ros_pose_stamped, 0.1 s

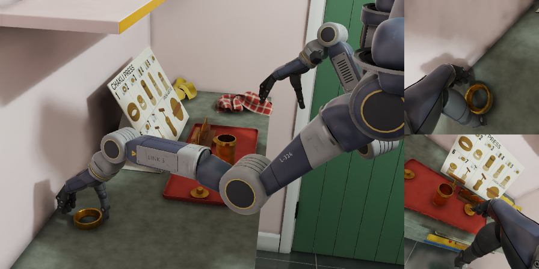R 325 -370 1002, 0 0 -100, 100 0 0, 96, tips 15 -12 123, 21 106 124, 4 106 125, -13 107 122, -28 104 102. L 700 105 836, 0 1 -100, -100 4 0, 82, tips 15 2 124, 21 -95 126, 4 -95 125, -12 -96 122, -28 -96 106. Base. Camera 141 925 1511, 28 -85 -44, -94 -33 3
right_pose: {position: {x: 0.3252, y: -0.3696, z: 1.0016}, orientation: {x: -0.707, y: -0.707, z: 0.000, w: 0.001}}
right_gripper: {position: 0.0960}
right_thumb: {thumb_x: 0.0149, thumb_y: -0.0120, thumb_z: 0.1231}
right_index: {index_x: 0.0211, index_y: 0.1056, index_z: 0.1242}
right_middle: {middle_x: 0.0039, middle_y: 0.1063, middle_z: 0.1253}
right_ring: {ring_x: -0.0126, ring_y: 0.1067, ring_z: 0.1216}
right_little: {little_x: -0.0282, little_y: 0.1043, little_z: 0.1022}
left_pose: {position: {x: 0.6997, y: 0.1052, z: 0.8365}, orientation: {x: -0.694, y: 0.720, z: 0.004, w: 0.001}}
left_gripper: {position: 0.0822}
left_thumb: {thumb_x: 0.0152, thumb_y: 0.0019, thumb_z: 0.1244}
left_index: {index_x: 0.0210, index_y: -0.0955, index_z: 0.1256}
left_middle: {middle_x: 0.0041, middle_y: -0.0951, middle_z: 0.1253}
left_ring: {ring_x: -0.0124, ring_y: -0.0958, ring_z: 0.1215}
left_little: {little_x: -0.0278, little_y: -0.0963, little_z: 0.1065}
base: {forward: 0.0000, left: 0.0000, turn_left: 0.000}

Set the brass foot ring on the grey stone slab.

right_pose: {position: {x: 0.3251, y: -0.3695, z: 1.0016}, orientation: {x: -0.707, y: -0.707, z: 0.000, w: 0.001}}
left_pose: {position: {x: 0.6992, y: 0.1057, z: 0.8227}, orientation: {x: -0.693, y: 0.720, z: 0.003, w: 0.002}}
left_gripper: {position: 0.0827}
left_thumb: {thumb_x: 0.0153, thumb_y: 0.0022, thumb_z: 0.1244}
left_index: {index_x: 0.0210, index_y: -0.0957, index_z: 0.1256}
left_middle: {middle_x: 0.0041, middle_y: -0.0950, middle_z: 0.1253}
left_ring: {ring_x: -0.0125, ring_y: -0.0956, ring_z: 0.1216}
left_little: {little_x: -0.0278, little_y: -0.0964, little_z: 0.1064}
